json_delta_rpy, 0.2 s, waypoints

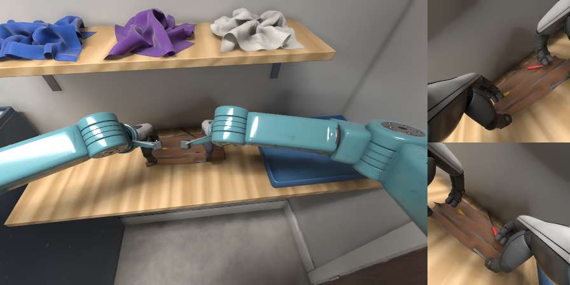R 543 -32 48, 2 13 -99, 100 -1 2, 44, tips 15 18 124, 21 76 125, 4 76 125. L 547 121 49, 2 -13 -99, -100 0 -2, 39, tips 15 -20 124, 21 -73 125, 4 -74 125. Base. Camera 167 -9 491, 67 -8 -74, -12 -99 0

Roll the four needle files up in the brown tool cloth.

{"right": {"position": {"x": 5.1, "y": -24.6, "z": 8.9}, "rotation": {"roll": -2.9, "pitch": 0.8, "yaw": 0.0}, "grip": 0.45, "thumb": {"thumb_x": -0.1, "thumb_y": 0.3, "thumb_z": 0.0}, "index": {"index_x": 0.0, "index_y": -0.1, "index_z": 0.0}, "middle": {"middle_x": 0.3, "middle_y": 0.4, "middle_z": 0.6}}, "left": {"position": {"x": 2.7, "y": 18.5, "z": 7.9}, "rotation": {"roll": 2.7, "pitch": 1.2, "yaw": 0.0}, "thumb": {"thumb_x": 0.1, "thumb_y": 0.4, "thumb_z": 0.8}, "index": {"index_x": 0.0, "index_y": 0.8, "index_z": -0.2}, "middle": {"middle_x": 0.5, "middle_y": 0.6, "middle_z": -0.8}}, "base": {"forward": -0.1, "left": -0.2, "turn_left": 0.0}}
